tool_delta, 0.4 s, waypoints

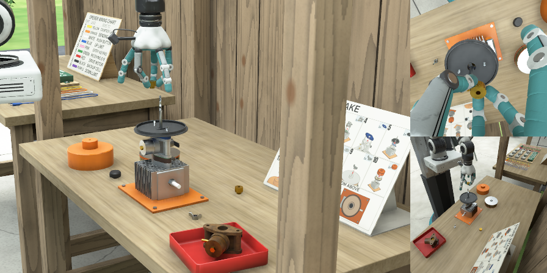R -142 339 1699, 0 100 -1, 65 1 76, 16, tips 0 -16 147, 89 -29 145, 9 13 147, -10 13 146, -89 -29 145. Base. Camera 1395, 0 28 96, 100 0 0

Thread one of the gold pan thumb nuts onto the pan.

R508515570500501481485t500511494i500500500m493491494r506492495l500500500 B500500500
